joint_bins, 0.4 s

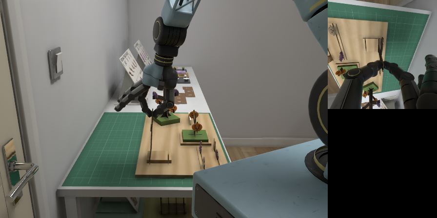R joints 2 31 4 112 9 24 -69, 724 49 195, 22 11 -97, 43 88 20, 0, tips 0 -11 175, 30 115 165, 0 8 178, -30 115 165. Torso joints 585. Camera -169 453 538, 85 -42 -32, -45 -90 0

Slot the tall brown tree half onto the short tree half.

109 113 94 117 125 152 188 0 128 128 128 128 121 133 128 128 128 128 121 132 128
